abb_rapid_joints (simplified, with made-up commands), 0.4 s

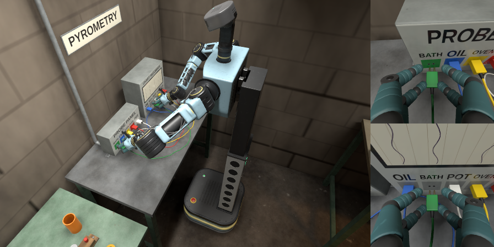R joints 66 33 -116 101 0 -66 -158, 517 -119 933, 78 -1 -63, -1 -100 1, 33, tips 19 -25 131, 19 24 131, -19 17 131, -19 -18 131. L joints 61 64 -110 104 -15 -37 -163, 520 298 933, 78 -6 -63, -8 -100 -1, 32, tips 19 24 131, 19 -24 131, -19 -18 130, -19 18 130. Torso joints 868. Base. Camera -180 979 1988, 29 -65 -70, -92 -40 -1
T_ROB_R: MoveAbsJ [65.7,32.8,-116.0,101.2,0.0,-66.3,-158.3], v10, fine, tool0;
T_ROB_R: g_MoveTo 33.1;
T_ROB_R: Set_thumb [18.6,-24.9,131.0];
T_ROB_R: Set_index [18.6,24.4,131.1];
T_ROB_R: Set_middle [-18.6,17.5,131.0];
T_ROB_R: Set_ring [-18.6,-17.8,131.0];
T_ROB_L: MoveAbsJ [61.0,64.5,-110.2,103.7,-14.8,-36.8,-163.1], v10, fine, tool0;
T_ROB_L: g_MoveTo 32.4;
T_ROB_L: Set_thumb [18.5,24.2,130.9];
T_ROB_L: Set_index [18.6,-24.4,130.8];
T_ROB_L: Set_middle [-18.6,-17.7,130.3];
T_ROB_L: Set_ring [-18.6,17.6,130.3];
Set_torso [867.8];
Set_base [0.0,0.0,0.0];

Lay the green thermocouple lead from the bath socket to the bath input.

T_ROB_R: MoveAbsJ [65.4,32.5,-116.0,100.6,-0.5,-66.1,-157.9], v10, fine, tool0;
T_ROB_R: Set_middle [-18.6,-5.4,121.0];
T_ROB_R: Set_ring [-18.6,5.1,121.1];
T_ROB_L: MoveAbsJ [62.3,62.8,-111.8,104.3,-11.7,-41.6,-161.8], v20, fine, tool0;
T_ROB_L: Set_index [18.6,-24.5,130.8];
T_ROB_L: Set_middle [-18.6,5.2,120.3];
T_ROB_L: Set_ring [-18.6,-5.3,120.3];
Set_torso [869.0];
